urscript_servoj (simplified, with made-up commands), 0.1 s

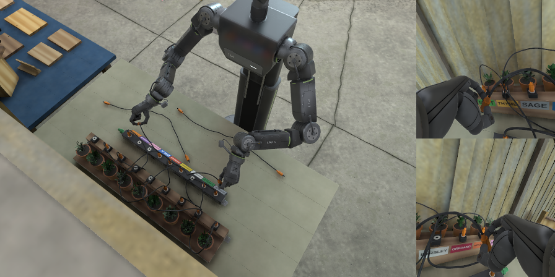R joints 19 32 -25 114 -6 -73 81, 583 -236 200, 51 17 -84, 71 -64 30, 2, tips 14 29 90, 17 50 92, 5 38 53, -9 36 47, -18 35 43. L joints 26 36 -34 109 4 -70 83, 591 208 180, 41 -26 -87, -80 -56 -21, 2, tips 14 -29 90, 17 -50 91, 5 -38 53, -9 -36 47, -18 -35 43. Torso joints 824. Base. Camera 977 430 1314, -40 -29 -87, -59 81 0
right: servoj([0.3283, 0.5548, -0.4361, 1.9824, -0.1133, -1.2711, 1.4079])
right: rq_move(249)
right: set_thumb([0.014, 0.029, 0.090])
right: set_index([0.017, 0.050, 0.092])
right: set_middle([0.005, 0.038, 0.053])
right: set_ring([-0.009, 0.036, 0.047])
right: set_little([-0.018, 0.035, 0.043])
left: servoj([0.4474, 0.6303, -0.5930, 1.9034, 0.0660, -1.2188, 1.4488])
left: rq_move(247)
left: set_thumb([0.014, -0.029, 0.090])
left: set_index([0.017, -0.050, 0.091])
left: set_middle([0.005, -0.038, 0.053])
left: set_ring([-0.009, -0.036, 0.047])
left: set_little([-0.018, -0.035, 0.043])
set_torso([0.824])
set_base([0.000, 0.000, 0.0000])

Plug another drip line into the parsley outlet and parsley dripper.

right: servoj([0.4026, 0.4393, -0.4193, 1.7792, -0.1894, -1.1066, 1.5279])
right: rq_move(255)
right: set_thumb([0.017, 0.047, 0.079])
right: set_index([0.019, 0.034, 0.082])
right: set_ring([-0.009, 0.035, 0.047])
right: set_little([-0.018, 0.034, 0.043])
left: servoj([0.3774, 0.5070, -0.5882, 1.8614, -0.0563, -1.1445, 1.6122])
left: rq_move(255)
left: set_thumb([0.015, -0.040, 0.085])
left: set_index([0.017, -0.040, 0.086])
left: set_middle([0.006, -0.037, 0.053])
set_base([0.000, 0.000, -0.0001])
